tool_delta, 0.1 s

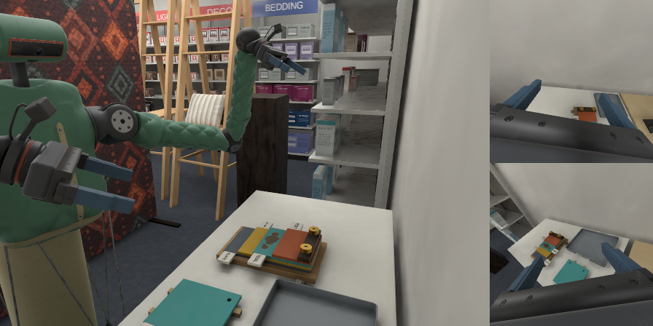R -190 181 457, 84 43 32, 34 5 -94, 110. L 160 18 1065, 70 47 -54, -56 -9 -82, 110. Camera 530, 0 30 95, 100 1 0

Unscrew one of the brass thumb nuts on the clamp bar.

R500498507500498504500 L500500499500500500500
